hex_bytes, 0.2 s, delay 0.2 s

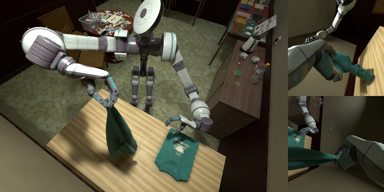R -116 431 255, 36 64 -68, 93 -13 36, 0, tips 19 53 150, 27 70 154, 6 67 153. L 241 927 353, -80 47 -38, 60 67 -43, 80, tips 21 -8 153, 30 -108 155, 6 -109 154. Base. Camera 2012, 4 83 56, 100 -5 0

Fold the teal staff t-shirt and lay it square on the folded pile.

8118207D870C82572EFFF8008008008008008008008008007EB7DE86E89F7C19A9542800800800800800800800800800800800800
